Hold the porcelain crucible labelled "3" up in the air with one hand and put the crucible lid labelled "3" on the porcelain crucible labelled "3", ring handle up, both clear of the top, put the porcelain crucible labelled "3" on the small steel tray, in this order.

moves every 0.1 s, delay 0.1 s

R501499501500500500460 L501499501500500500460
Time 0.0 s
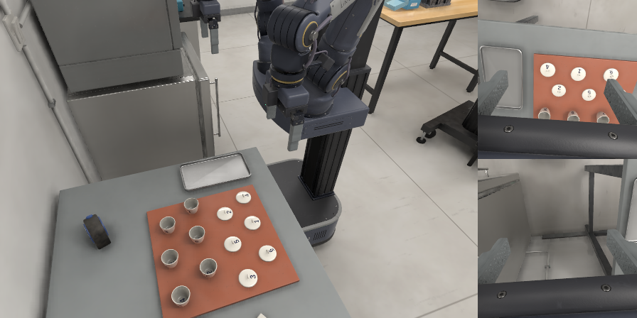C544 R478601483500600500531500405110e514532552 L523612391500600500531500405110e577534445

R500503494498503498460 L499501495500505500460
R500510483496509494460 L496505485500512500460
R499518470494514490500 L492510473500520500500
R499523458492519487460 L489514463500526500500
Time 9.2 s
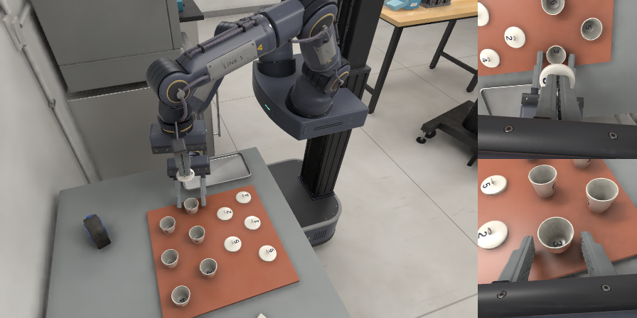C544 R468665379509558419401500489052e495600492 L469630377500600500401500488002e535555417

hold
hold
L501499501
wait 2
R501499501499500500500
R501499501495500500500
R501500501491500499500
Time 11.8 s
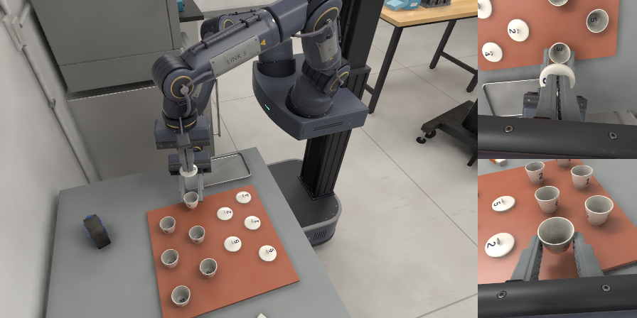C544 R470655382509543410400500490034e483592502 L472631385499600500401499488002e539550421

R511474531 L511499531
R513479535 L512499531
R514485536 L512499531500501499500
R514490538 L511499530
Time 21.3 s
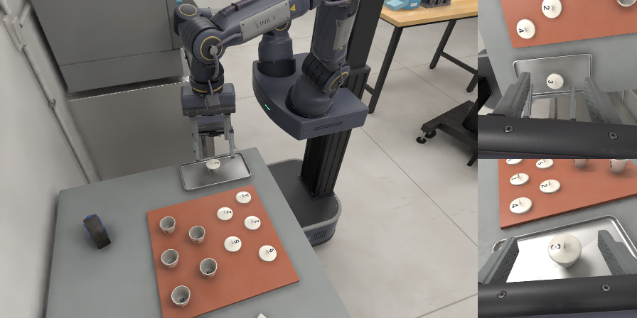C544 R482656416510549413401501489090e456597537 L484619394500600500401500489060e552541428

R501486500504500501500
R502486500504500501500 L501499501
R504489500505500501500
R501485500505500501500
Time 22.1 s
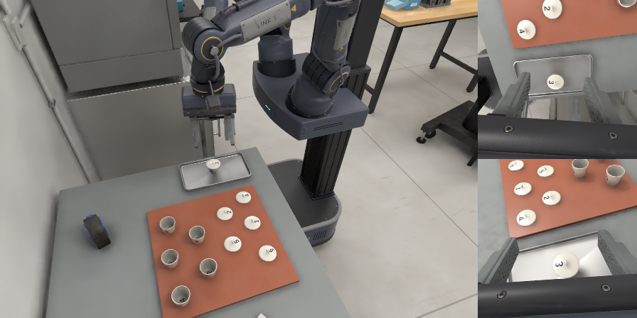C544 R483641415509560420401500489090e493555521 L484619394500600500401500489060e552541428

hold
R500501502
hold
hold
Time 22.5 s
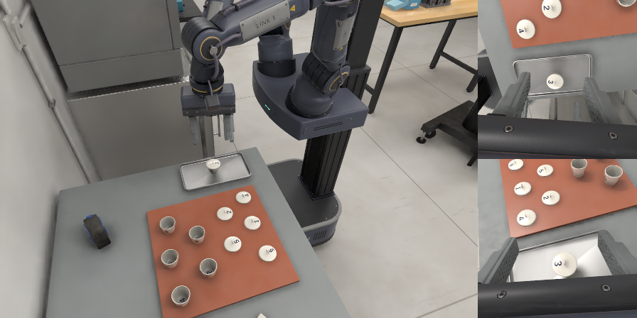C544 R482640415509561421401500489090e494555520 L484619394500600500401500489060e552541428

hold
hold
hold
hold
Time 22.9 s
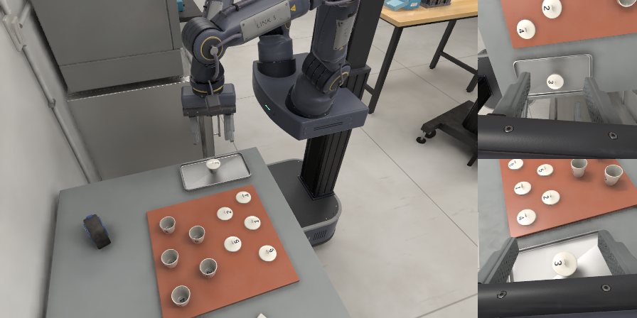C544 R482641415509561422401500489090e494555520 L484619394500600500401500489060e552541428

hold
hold
hold
hold
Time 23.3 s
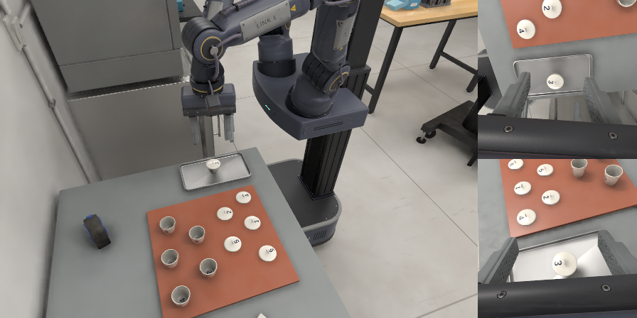C544 R482641415509561422401500489090e494555520 L484619394500600500401500489060e552541428

done
